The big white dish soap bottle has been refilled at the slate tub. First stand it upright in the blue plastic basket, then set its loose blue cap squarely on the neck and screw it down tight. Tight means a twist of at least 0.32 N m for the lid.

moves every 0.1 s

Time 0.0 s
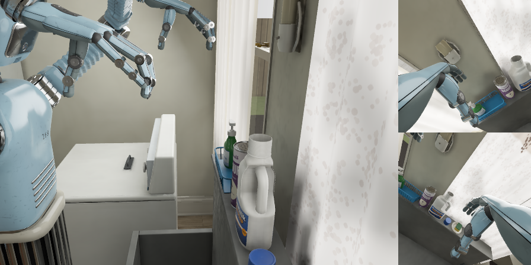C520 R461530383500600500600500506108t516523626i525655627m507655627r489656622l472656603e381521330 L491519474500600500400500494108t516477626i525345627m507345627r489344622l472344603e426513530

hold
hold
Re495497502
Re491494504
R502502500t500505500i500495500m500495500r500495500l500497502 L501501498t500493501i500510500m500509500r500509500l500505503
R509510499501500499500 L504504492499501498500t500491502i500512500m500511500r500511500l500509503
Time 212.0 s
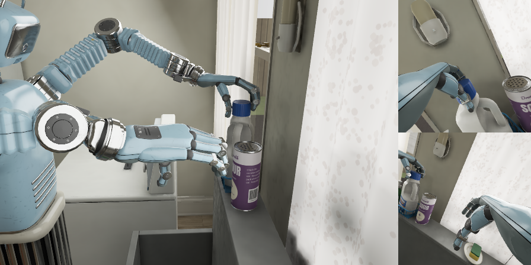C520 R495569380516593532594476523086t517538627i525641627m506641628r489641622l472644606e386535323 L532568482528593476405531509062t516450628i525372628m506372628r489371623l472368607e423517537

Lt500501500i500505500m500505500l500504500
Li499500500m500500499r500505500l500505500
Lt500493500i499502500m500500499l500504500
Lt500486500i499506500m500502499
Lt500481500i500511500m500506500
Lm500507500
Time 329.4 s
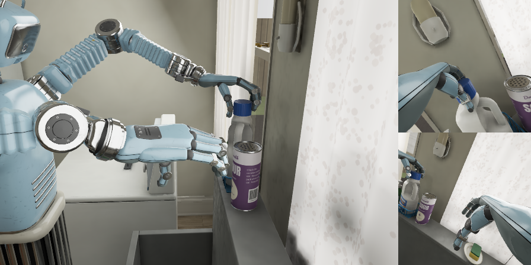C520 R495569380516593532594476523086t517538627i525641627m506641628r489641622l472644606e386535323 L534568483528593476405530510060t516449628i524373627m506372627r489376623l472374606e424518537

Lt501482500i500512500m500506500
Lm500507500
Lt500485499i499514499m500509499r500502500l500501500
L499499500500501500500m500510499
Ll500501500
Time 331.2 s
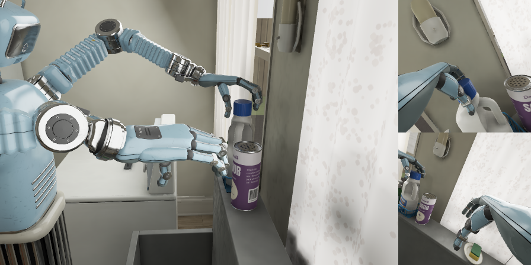C520 R496569380516593532594476523086t517538627i525641627m506641628r489641622l472644606e386535323 L534568484527593476405530510074t516457628i525367628m507366628r489367623l472364606e423518537

L501491500499500500500
L501493500t500499500
L500497500
hold
hold
Lt500495500i500504500m500504500r500504500l500505500
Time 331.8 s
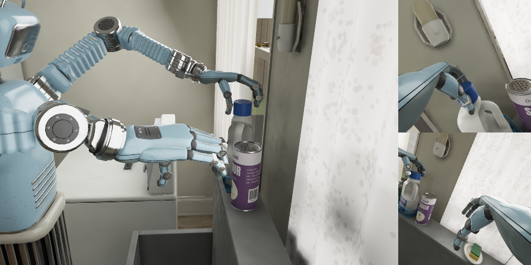C520 R495569380516593532594476523086t517538627i525641627m506641628r489641622l472644606e386535323 L534565483527593475405531510072t516455628i525367628m507366628r489367623l472364606e423516536

Lm500505500
Lt500495500i500505500m500505500r500504500l500505500
Lt500501500i500505500m500505500r500504500l500505500
Li500505500m500505500r500504500l500505500
Li500505500m500505500r500505500l500505500
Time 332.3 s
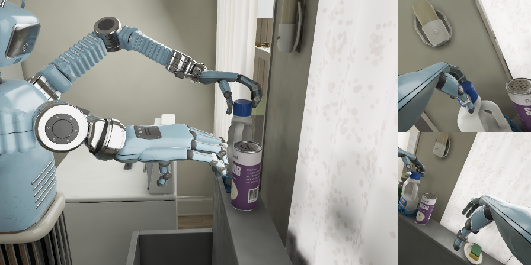C520 R495569380516593532594476523086t517538627i525641627m506641628r489641622l472644606e386535323 L534565483528593475405531510062t516453628i525374628m506374628r489374623l472373606e423516536

Lt500499500i499500500m500500499r500506500
Lt500493501i499502500m500501500l500502500
Lt500486501i499506500m500503500
Lt500482500i500511499m500506499
Li500512499
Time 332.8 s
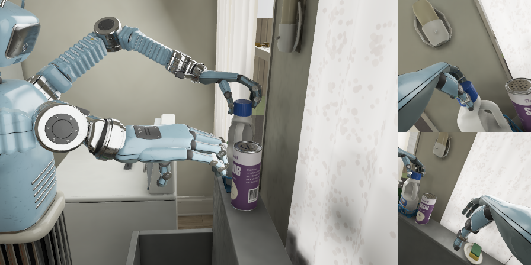C520 R495569380516593532594476523086t517538627i525641627m506641628r489641622l472644606e386535323 L534565483528593476405531510055t516446629i525375628m506374627r489379623l472376606e423517536

L500500500i499513499m500508499r500501500l500501500
Lt501487499m500509499
Ll500501500
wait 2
Lt500493500i500507500m500505500
Lt500499500i500501500m500501500
Lt500502500i500498500m500498500r500498500l500498500
Lt500504500i500496500m500496500r500495500l500495500
Lt500506500i500493500m500493500r500489500l500490500
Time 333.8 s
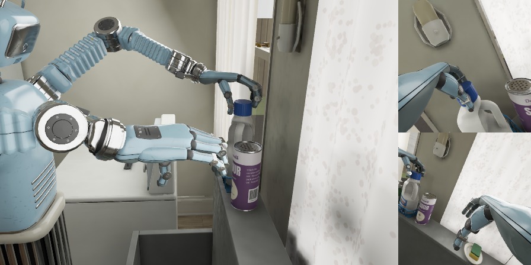C520 R495569380516593532594476523086t517538627i525641627m506641628r489641622l472644606e386535323 L534565483528593475405531510062t516450629i525372628m506371628r489376623l472373606e423517536

Lt500507499i500493500r500489500l501492500
Lt500507499i500496500m500497500l501494500
Lt500503499l500496500
Lt500500499
L500500501501500500500t500499500
hold
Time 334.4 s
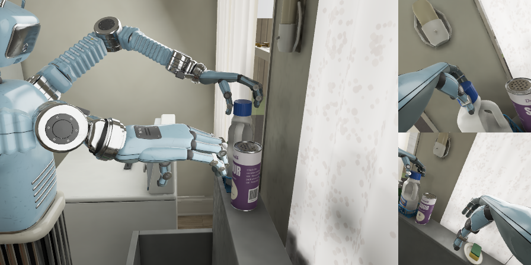C520 R495569380516593532594476523086t517538627i525641627m506641628r489641622l472644606e386535323 L534566484527593476405531510072t516455628i525366628m507367628r489367623l472364606e423516536

hold
hold
Lt500495500i500504500m500504500r500504500l500504500
Lm500505500l500505500
Lt500495500i500505500m500505500r500504500
Lt500502500i500505500m500505500r500504500l500504500
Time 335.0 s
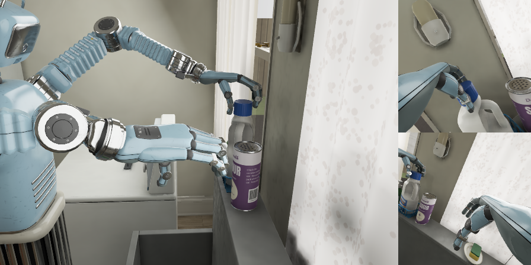C520 R495569380516593532594476523086t517538627i525641627m506641628r489641622l472644606e386535323 L534566484527593476405531510063t516451628i525371628m506372628r489371623l472369606e423516536

Li500505500m500505500r500504500l500505500
Li500505500m500505500r500505500
Li500505500m500505500r500505500l500505500
Li499500500m500500499r500505500l500504500
Lt500493501i499502500m500501500
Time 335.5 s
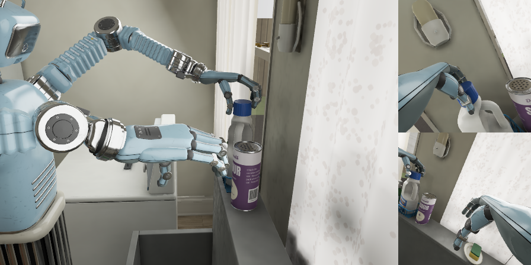C520 R496569380516593532594476523086t517538627i525641627m506641628r489641622l472644606e386535323 L534566484527593476405531510063t516455628i525376628m506376627r489378623l472376606e423516536

Lt500487501i499506500m500503500
Lt501482500i500511499m500506499
Li500511499m500507499
L500500501t501486499i499513499m500509499r500502500l500502500
Li499514499
hold
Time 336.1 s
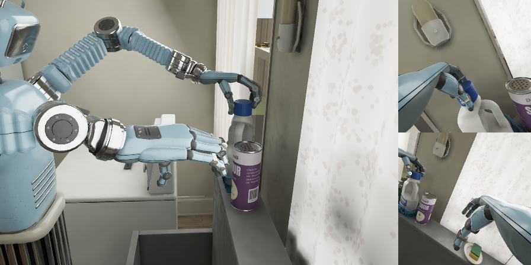C520 R495569380516593532594476523086t517538627i525641627m506641628r489641622l472644606e386535323 L534566484528593476405531510058t516449628i525375628m507374628r489381623l472378606e423517536

hold
Lt500493500i499508500m500505500
Lt500499500i500501500m500501500
Lt500502500i500498500m500498500r500498500l500498500
L500500500500500500500t500504500i500496500m500496500r500495500l500495500
Lt500506500i500492500m500492500r500488500l500490500
Lt500507500i499492500r500487500l500487500
Lt500506499i500496499
L499500500t500501499m500499499
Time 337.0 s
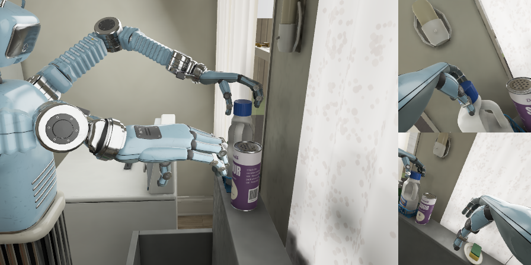C520 R496569380516593532594476523086t517538627i525641627m506641628r489641622l472644606e386535323 L534566484528593476405531510075t516458628i525366627m507366628r489367623l472364607e423517536

Lt500498500
L499499500
Lt500499500
L500500500500499500500
hold
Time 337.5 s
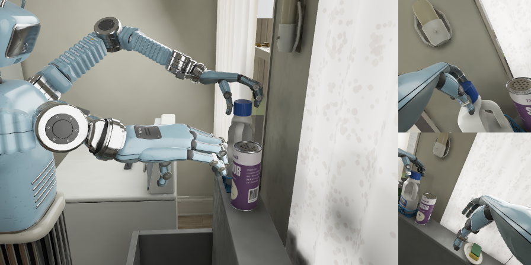C520 R495569380516593532594476523086t517538627i525641627m506641628r489641622l472644606e386535323 L534566484528593477405531509072t516456628i525367627m507366627r489366623l472363607e423517536

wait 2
Lt500495500i500506500m500505500r500504499l501504500
hold
Lt500495500i500506500m500505500r500505500l500504500
Lt500502500i500506500m500505500r500505500l500504500
Li500501500m500505500r500505500l500504500
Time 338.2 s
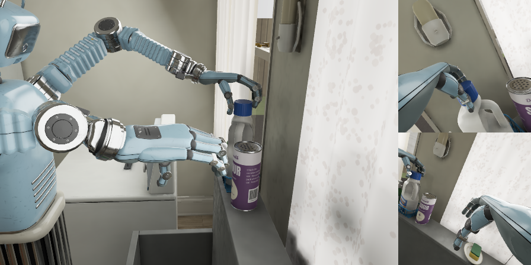C520 R495569380516593532594476523086t517538627i525641627m506641628r489641622l472644606e386535323 L534566484528593477405531509062t516451628i525373627m507372627r489372622l472369607e423517536

Lm500505500r500505500l500504500
Lt500499500i499501500m500500501r500506500l500506500
Lt500493500i499505500m500501500
Lt500486501i499510500m500503500l500504500
Lt500482500i499513500m500506499
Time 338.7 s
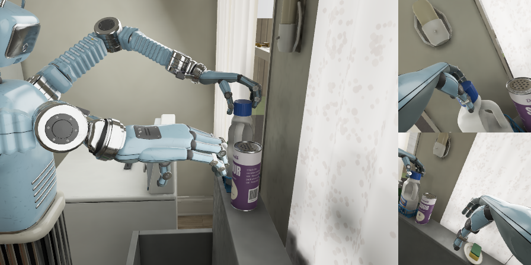C520 R495569380516593532594476523086t517538627i525641627m506641628r489641622l472644606e386535323 L534566484528593477405531510059t516450628i525375627m507375627r489379622l472376606e423517536

hold
L500500500500501500500t501486499i499514499m500508499r500502500l500502500
Lm500509499
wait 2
Lt500493500i499508500m500505500
Lt500499500i500501500m500501500
Lt500502500i500498500m500498500r500498500l500498500
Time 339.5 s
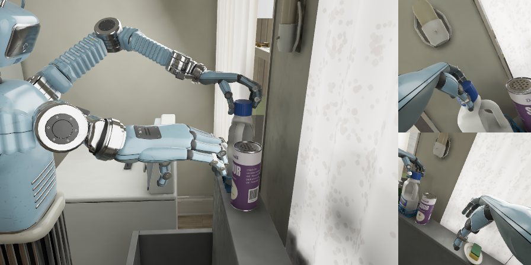C520 R495569380516593532594476523086t517538627i525641627m506641628r489641622l472644606e386535323 L534566484528593476406531510058t516449628i525374627m507374628r489381622l472379606e423517537

Lt500504500i500496500m500496500r500495500l500495500
Lt500506500i500493500m500493500r500488500l500490500
Lt500507500i500493500m500494500r500487500l500487500
Lt500506499i500496500
Lt500502500m500499500
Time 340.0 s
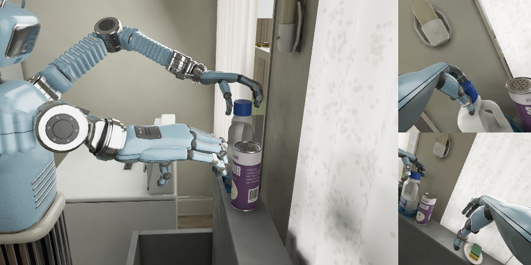C520 R496569380516593532594476523086t517538627i525641627m506641628r489641622l472644606e386535323 L534566484528593476405531510074t516457628i525366627m507366627r489367622l472364607e423517536

L499499501t500499500i500501500
Lt500498500
hold
L500499500
hold
hold
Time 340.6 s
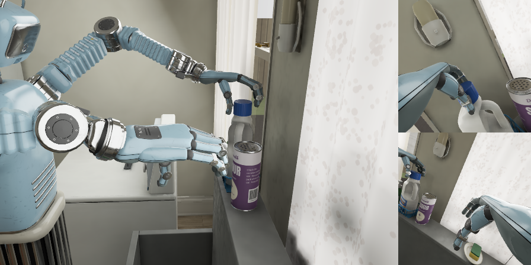C520 R495569380516593532594476523086t517538627i525641627m506641628r489641622l472644606e386535323 L534565484528593476405531510072t516455628i525367627m507366627r489366622l472364607e423516536

hold
Lt500496500i500505500m500505500r500505500l500504500
hold
Lt500495500i500505500m500505500r500505500l500504499
Lt500501500i500505500m500505500r500505500l500504499
Li500505500m500505500r500505500l500504500
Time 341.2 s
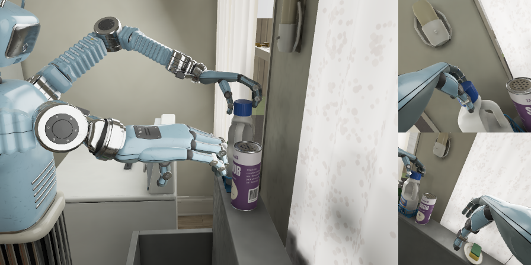C520 R495569380516593532594476523086t517538627i525641627m506641628r489641622l472644606e386535323 L534565484528593476405531510063t516453628i525374627m507373627r489374622l472370606e423517536

Li499500500m500505500r500505500l500505500
Lt500499500i499500500m500500499r500505500l500506500
Lt500493500i500504500m500500499
Lt500486501i500509500m500503500
Lt500482500i500512499m500506499
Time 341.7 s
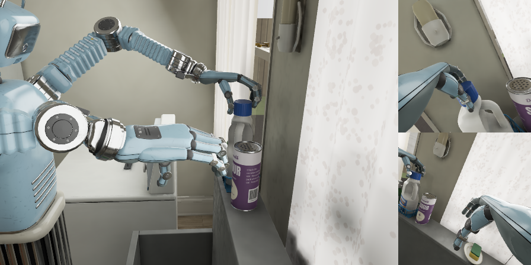C520 R495569380516593532594476523086t517538627i525641627m506641628r489641622l472644606e386535323 L534565484528593476405531510058t516449628i525375627m507374627r489379622l472376606e423517536

Lm500507500
L500500500t501486499i499514499m500509499r500501500l500502500
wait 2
Lt500493500i499508500m500505500l500499500
Lt500499500i500501500m500501500
Lt500502500i500498500m500498500r500497500l500497500
Lt500504500i500496500m500496500r500495500l500495500
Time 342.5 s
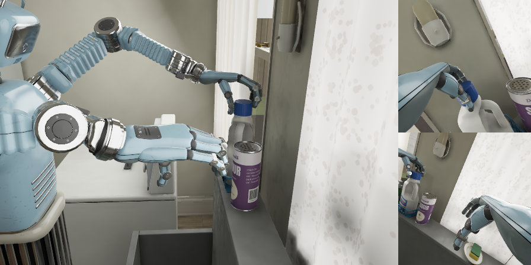C520 R495569380516593532594476523086t517538627i525641627m507641628r489641622l472644606e386535323 L534566484528593476405531510060t516449628i525373627m507373627r489379622l472376606e423517537

Lt500506500i500493500m500493500r500488500l500490500
L500500500499499501500t500507500i500493500m500494500r500488500l500488500
Lt500506499i500496500
L500500500500500500500t500502499m500499500
L499500501t500499500i500501500
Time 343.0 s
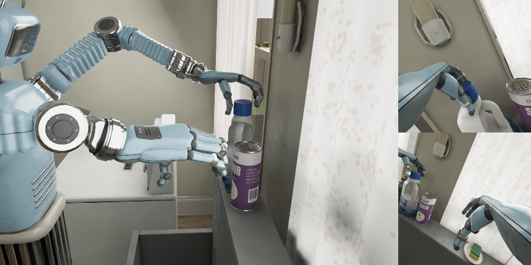C520 R496569380516593532594476523086t517538627i525641627m506641628r489641622l472644606e386535323 L534566484527593476405530509074t516457628i525366628m507366627r489366622l472363606e423516536

Lt500498500
hold
L500500500
hold
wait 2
Lt500495500i500505500m500505500r500505500l500505500
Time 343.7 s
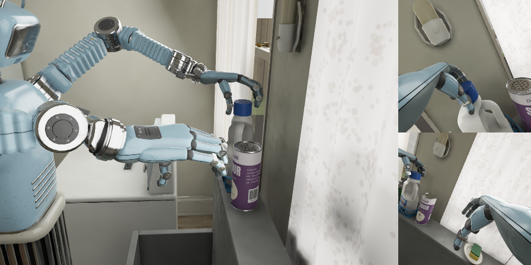C520 R495569380516593532594476523086t517538627i525641627m507641628r489641622l472644606e386535323 L534566484528593476405530509072t516455628i525367628m507366627r489366622l472363606e423517536

hold
Lt500495500i500505500m500505500r500505500l500505500
Lt500501500i500505500m500505500r500505500l500505500
Li500505500m500505500r500505500l500505500
Li500499500m500505500r500505500l500505500
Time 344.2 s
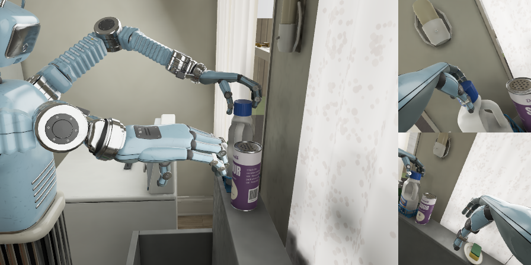C520 R495569380516593532594476523086t517538627i525641627m506641628r489641622l472644606e386535323 L534566484528593476405531509062t516453628i525374627m507374627r489374622l472372606e423517536

Lt500497500i499501500m500500499r500505500l500504500
Lt500489501i499505500m500501500
Lt501483500i499511499m500504499
Lt501483500i499512500m500506500
Lt501485499i499513499m500508499r500501500l500501500
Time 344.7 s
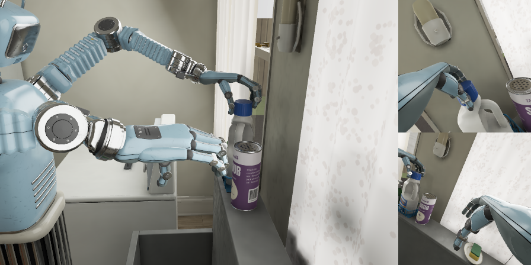C520 R495569380516593532594476523086t517538627i525641627m506641628r489641622l472644606e386535323 L534566484528593476405531509056t516447628i525374627m507374627r489379622l472376606e423517536

Li499514499l500502500
Lm500509499
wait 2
Lt500492500i499508500m500505500
Lt500499500i500501500m500501500
Lt500502500i500498500m500498500r500498500l500498500
Lt500504500i500496500m500496500r500495500l500495500
Lt500506500i500494500m500493500r500488500l500490500
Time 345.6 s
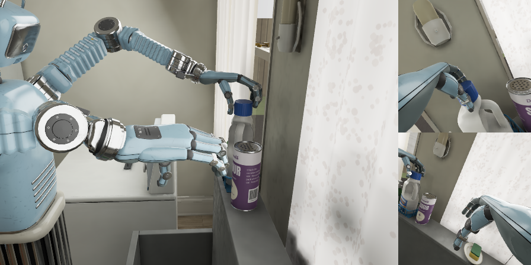C520 R495569380516593532594476523086t517538627i525641627m506641628r489641622l472644606e386535323 L534566484528593476405531509063t516451628i525371628m507371628r489376622l472374606e423517536

Lt500506500i500494500r500489500l500488500
Lt500506500i500497500m500497500
Lt500502500
Ll501499500
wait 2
Lt500498500i500504500m500505500r500505500l500505500
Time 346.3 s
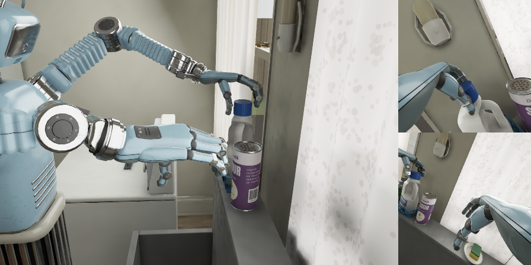C520 R495569380516593532594476523086t517538627i525641627m506641628r489641622l472644606e386535323 L534566484528593476405530509073t516456628i525367628m507366628r489367622l473363606e423517536

hold
Lt500498500i500505500m500505500r500505500l500505500
Lt500497500i500505500m500505500r500505500l500505500
Li500505500m500505500r500505500l500505500
Lt500497500i500505500m500505500r500505500l500505500
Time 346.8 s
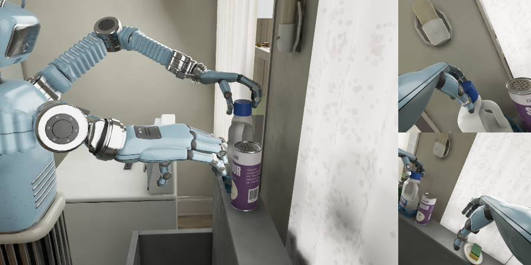C520 R495569380516593532594476523086t517538627i525641627m506641628r489641622l472644606e386535323 L534566484528593476405530509061t516452628i525375628m507375628r489376622l472373606e423517536

Lt500502500i499500500m500500499r500504500l500504500
Lt500496500i499503500m500501500
Lt500490500i499507499m500503499
Lt500483500i499511500m500506500
hold
L500500501t501485499i499513499m500509499r499503500l500503500
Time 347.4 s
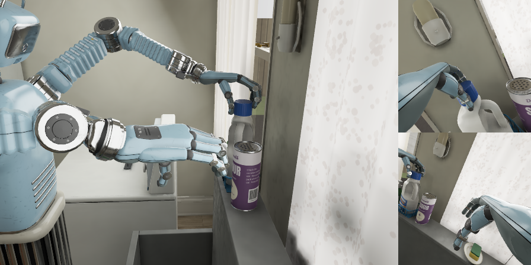C520 R495569380516593532594476523086t517538627i525641627m506641628r489641622l472644606e386535323 L534566484528593476405531509056t516447629i525375628m507374627r489379622l472376606e423517536

Lt501487499i499514499
hold
Lr500501500
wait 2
Lt500493500i500508500m500505500
Lt500499500i500501500m500501500
Lt500502500i500498500m500498500r500498500l500498500
Lt500504500i500496500m500496500r500495500l500495500
Lt500506500i500493500m500493500r500488500l500490500
Lt500507500i500493500m500494500r500487500l500487500
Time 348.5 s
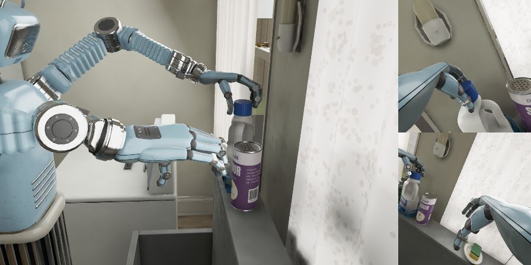C520 R495569380516593532594476523086t517538627i525641627m506641628r489641622l472644606e386535323 L534566484528593476405531509065t516452628i525370628m507370628r488376622l472373606e423517536

Lt500506499i500496500r500490500
Lt500501499
hold
hold
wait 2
Lt500495500i500504500m500505500r500505500l500505500
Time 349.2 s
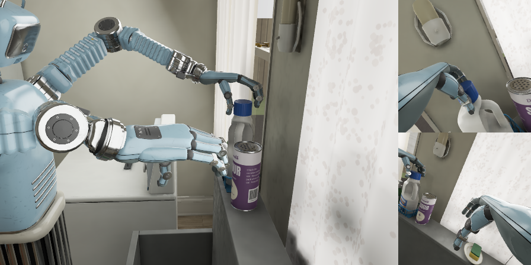C520 R496569380516593532594476523086t517538627i525641627m506641628r489641622l472644606e386535323 L534566484528593476405530509072t516455628i525366628m507367628r488366622l472364606e423517536

hold
Lt500499500i500504500m500505500r500505500l500505500
Lt500502500i500504500m500505500r500505500l500504500
Li500504500m500505500r500505500l500505500
Li500504500m500505500r500505500l500505500
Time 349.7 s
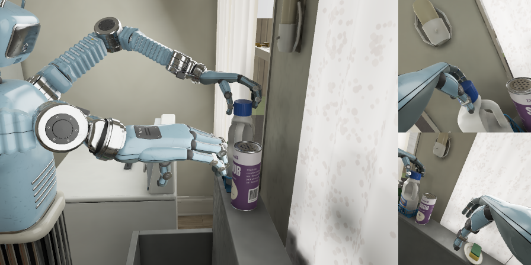C520 R495569380516593532594476523086t517538627i525641627m506641628r489641622l472644606e386535323 L534566484528593476405531509063t516453628i525373628m507375628r488375622l472373606e423517536

Li500504500m500500499r500505500l500505500
Li500505500m500499500r500505500l500505500
L499500500t500498501i500501500m500501500r500503500l500502500
Lt500491501i499504500m500504500
Lt500485500i499509499m500506499
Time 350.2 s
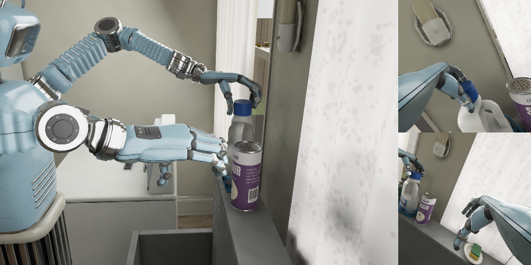C520 R496569380516593532594476523086t517538627i525641627m506641628r489641622l472644606e386535323 L534566484528593476405530509059t516450629i525375628m507375627r488380622l472377606e423517536

Lt500484499i499511499m500507499
Lt501485499i499512499m500508499r500501500l500501500
L500500500i499513499m500509499r500502500
Li499514499
Ll500501500
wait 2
Lt500493500i499508500m500505500
Lt500499500i500501500m500501500
Lt500502500i500498500m500498500r500498500l500497500
Lt500504500i500496500m500496500r500495500l500495500
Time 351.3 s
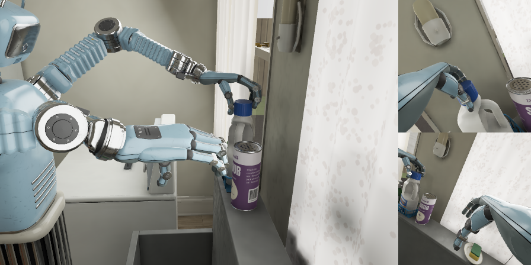C520 R495569380516593532594476523086t517538627i525641627m506641628r489641622l472644606e386535323 L534566484528593476405531509059t516450628i525374628m507374628r488381622l472378606e423517537

Lt500506500i500493500m500492500r500488500l500490500
Lt500507500i500493500r500486500l500487500
Lt500506499i500496499m500496499r500490500
Lt500501500
L499500500500499500500
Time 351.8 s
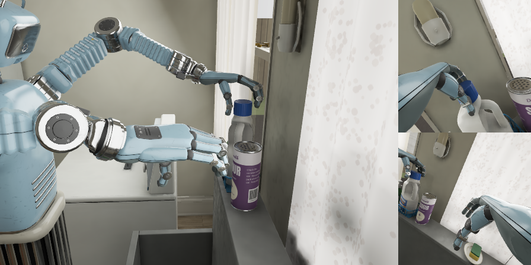C520 R496569380516593532594476523086t517538627i525641627m506641628r489641622l472644606e386535323 L534566484528593476405530509075t516458628i526366627m507366627r488366623l472363607e423517536

Lt500498500i499500500
hold
hold
hold
Lt500495500i500505500m500505500r500505500l501505500
hold
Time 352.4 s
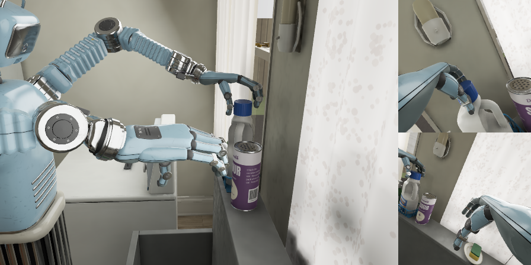C520 R495569380516593532594476523086t517538627i525641627m506641628r489641622l472644606e386535323 L534566484528593476405530509068t516453628i525369627m507369627r488369623l472366607e423517537

Lt500495500i500505500m500505500r500505500l500504500
Lt500501500i500505500m500505500r500505500l500504500
Li500505500m500505500r500505500l500504500
Li500500501m500505500r500505500l500504500
Lt500496500i500501500m500500501r500504500l500505500
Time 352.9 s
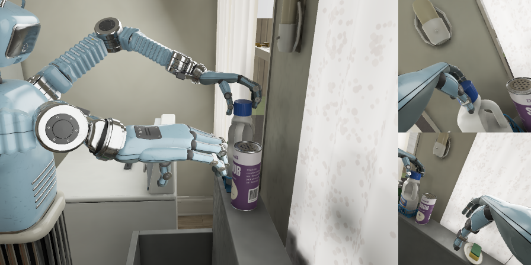C520 R496569380516593532594476523086t517538627i525641627m507641628r489641622l472644606e386535323 L534566484528593476405530509063t516454628i525373628m507375627r488376623l473372607e423517537

Lt500489500i500505500m500501500
Lt501483501i499511500m500504500
Lt501483500i499512500m500506499
Lt501484499i499514499m500508499r500502500l500502500
Lm500509499
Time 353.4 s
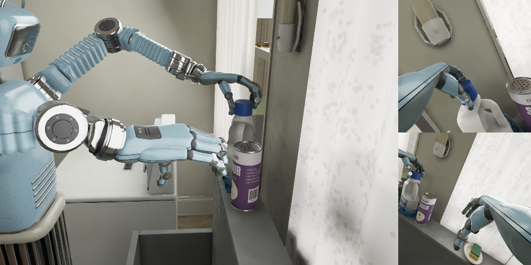C520 R495569380516593532594476523086t517538627i525641627m506641628r489641622l472644606e386535323 L534566484528593476405531509056t516446628i525374627m507373627r488379623l473377606e423517537

Lt500487499
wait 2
Lt500493500i499508500m500505500
Lt500499500i500501500m500501500
Lt500502500i500498500m500498500r500498500l500498500
Lt500504500i500496500m500496500r500495500l500495500
Lt500506500i500494500m500493500r500488500l500490500
Lt500507500i500494500r500488500
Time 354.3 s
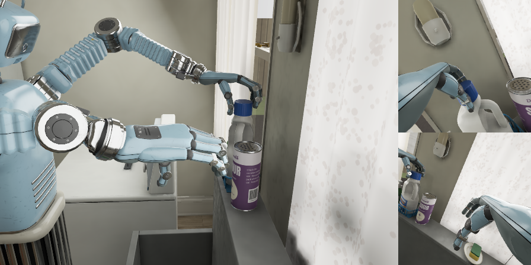C520 R495569380516593532594476523086t517538627i525641627m506641628r489641622l472644606e386535323 L534566484528593476405531509066t516451628i525370628m507369627r488374623l472372607e423517537

Lt500506499i500497500m500497500l500494500
Lt500502499l500495500
Lm500501500
hold
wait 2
Lt500495500i500505500m500505500r500505500l500504500
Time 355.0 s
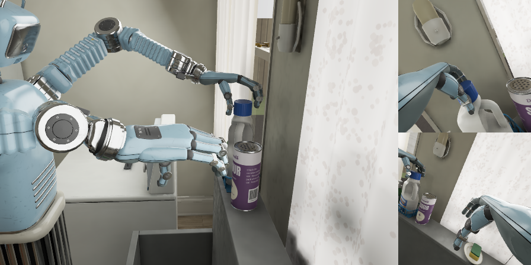C520 R495569380516593532594476523086t517538627i525641627m506641628r489641622l472644606e386535323 L534566484528593476405530509071t516455628i525367628m507367627r488366623l472363607e423517537

hold
Lt500495500i500505500m500505500r500505500l500504499
Lt500502500i500505500m500505500r500505500l500504499
Li500505500m500505500r500505500l500504500
Lt500497500i500501500m499500500r500505500l500505500
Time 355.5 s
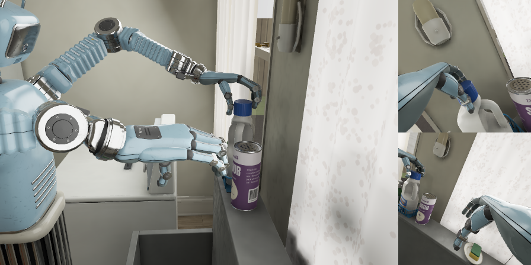C520 R495569380516593532594476523086t517538627i525641627m506641628r489641622l472644606e386535323 L534566484528593476405531509062t516453628i525374628m507374627r489375623l472371606e423517537

Lt500488500i499503500m499500500
Lt501481500i499507500m500502500
Lt501482500i499510500m500506500
L500500501t501484499i499513499m500508499r500501500l500502500
Li499514499m500509499r500502500
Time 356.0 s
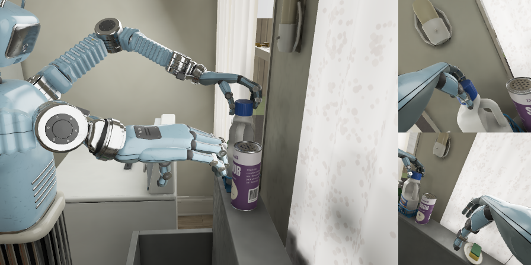C520 R495569380516593532594476523086t517538627i525641627m506641628r489641622l472644606e386535323 L534566484528593476405531509055t516444628i525373628m506372628r489378623l472375606e423517537

hold
hold
Lt500489499i499511499m500507499
Lt500496500i500504500m500503500
Lt500501500i500499500m500499500r500499500l500499500
Lt500503500i500497500m500497500r500496500l500497500
